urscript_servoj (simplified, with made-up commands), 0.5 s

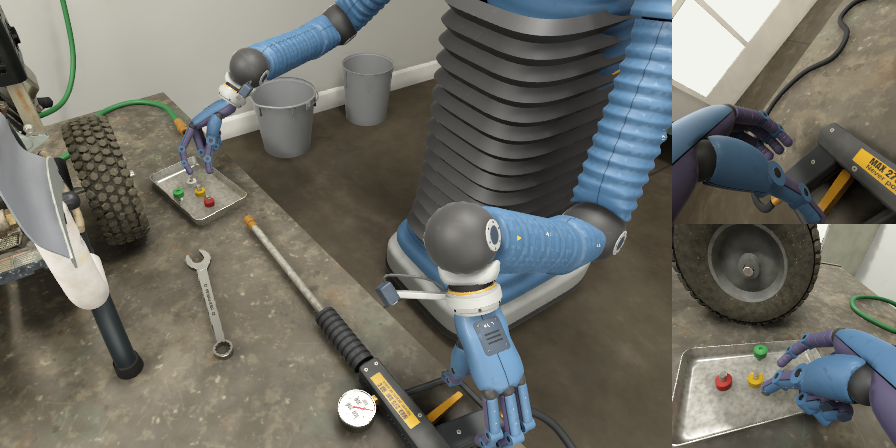R joints 27 41 -32 110 21 -60 77, 732 -238 51, 21 46 -86, 91 -42 -1, 0, tips 24 51 143, 23 94 142, 6 30 68, -8 29 61. L joints 22 10 9 110 -28 -108 59, 640 490 73, 0 0 -100, -15 -99 0, 77, tips 15 4 142, 23 -88 142, 6 -88 142, -10 -88 137. Torso joints 218. Camera 945 675 676, -38 -64 -67, -86 51 -1
right: servoj([0.4731, 0.7155, -0.5558, 1.9220, 0.3652, -1.0455, 1.3483])
right: rq_move(255)
right: set_thumb([0.024, 0.051, 0.143])
right: set_index([0.023, 0.094, 0.142])
right: set_middle([0.006, 0.030, 0.068])
right: set_ring([-0.008, 0.029, 0.061])
left: servoj([0.3806, 0.1765, 0.1601, 1.9128, -0.4921, -1.8817, 1.0260])
left: rq_move(86)
left: set_thumb([0.015, 0.004, 0.142])
left: set_index([0.023, -0.088, 0.142])
left: set_middle([0.006, -0.088, 0.142])
left: set_ring([-0.010, -0.088, 0.137])
set_torso([0.218])

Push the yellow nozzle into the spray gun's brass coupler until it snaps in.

right: servoj([0.4712, 0.7115, -0.5574, 1.9167, 0.3595, -1.0406, 1.3474])
right: set_thumb([0.024, 0.050, 0.142])
right: set_index([0.023, 0.093, 0.142])
left: servoj([0.3704, 0.1749, 0.1637, 1.9062, -0.4902, -1.8658, 1.0322])
